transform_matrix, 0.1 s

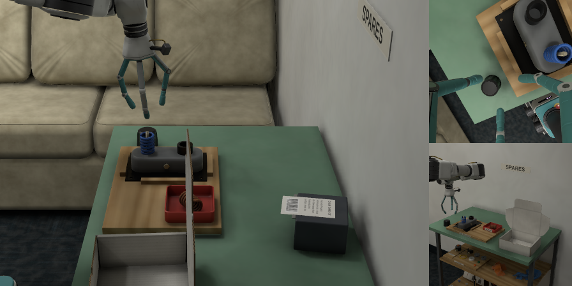R 541 108 136, 10 5 -99, -87 -47 -11, 74, tips 0 -43 199, 38 21 200, -37 21 200. Base. Camera 557 -1605 862, 8 90 -44, 100 -9 1
matrix: 0.476 -0.874 0.100 0.541 -0.879 -0.474 0.048 0.108 0.005 -0.111 -0.994 0.136; gripper: 0.074; thumb: 0.000 -0.043 0.199; index: 0.038 0.021 0.200; middle: -0.037 0.021 0.200
base: 0.000 0.000 0.000

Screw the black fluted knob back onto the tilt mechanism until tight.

matrix: 0.594 -0.804 0.003 0.540 -0.804 -0.594 0.001 0.154 0.001 -0.004 -1.000 0.100; index: 0.038 0.022 0.200; middle: -0.038 0.022 0.200
